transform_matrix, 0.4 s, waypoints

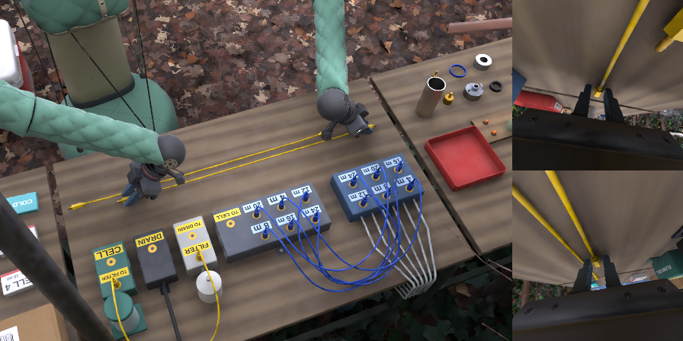R 770 -119 16, -9 -64 -77, 99 -14 0, 21. L 870 601 16, 9 64 -76, -99 14 0, 24. Camera 1548 -171 1305, -46 27 -85, 47 88 2
right matrix: 0.105 0.990 -0.090 0.770 0.759 -0.138 -0.637 -0.119 -0.643 -0.001 -0.766 0.016; gripper: 0.021
left matrix: -0.105 -0.990 0.089 0.870 -0.756 0.138 0.640 0.601 -0.646 -0.001 -0.763 0.016; gripper: 0.024

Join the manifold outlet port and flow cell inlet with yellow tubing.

right matrix: 0.105 0.991 -0.089 0.769 0.760 -0.137 -0.635 -0.119 -0.642 -0.001 -0.767 0.014; gripper: 0.000
left matrix: -0.105 -0.990 0.089 0.869 -0.756 0.138 0.640 0.602 -0.646 0.000 -0.763 0.014; gripper: 0.000
